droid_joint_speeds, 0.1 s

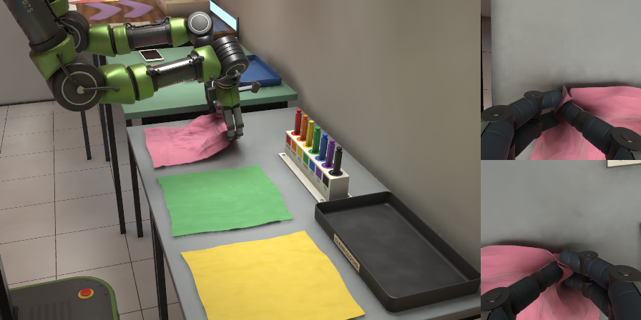R joints -9 15 82 38 -84 97, 580 -75 49, 12 0 -99, -1 -100 0, 0, tips 0 -6 142, 12 7 145, -12 8 145. L joints -10 15 81 39 -83 97, 582 70 47, 12 0 -99, 0 -100 0, 0, tips 0 6 143, 12 -7 145, -12 -6 145. Torso joints 680. Base. Camera 217 -1310 634, 26 85 -46, 95 -30 0

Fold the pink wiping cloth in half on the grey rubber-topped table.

[-0.01, -0.25, 0.38, -0.01, 0.17, -0.13, 1.00, 0.000, 0.000, 0.000, 0.000, 0.000, 0.000, 0.000, 0.000, 0.000, -0.03, -0.28, 0.43, -0.06, 0.20, -0.13, 1.00, 0.000, 0.000, 0.000, 0.000, 0.000, 0.000, 0.000, 0.000, 0.000, 0.000, 0.000, 0.000, 0.00]
